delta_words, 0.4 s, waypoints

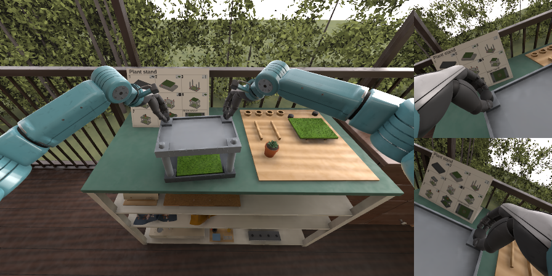R 79 345 505, -38 92 -2, -3 1 100, 24, tips 14 28 124, 24 65 125, 6 67 125. L -159 344 484, 37 93 6, 13 1 -99, 23, tips 14 -28 124, 23 -66 125, 6 -66 125. Base. Head 0 44. Camera 557, 0 69 72, 100 0 0

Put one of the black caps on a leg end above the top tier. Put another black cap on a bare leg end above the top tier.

R down 8 close 15t501507499i499495498m500497499 L down 8 close 15t501491498i500506499m500503499 B500500500
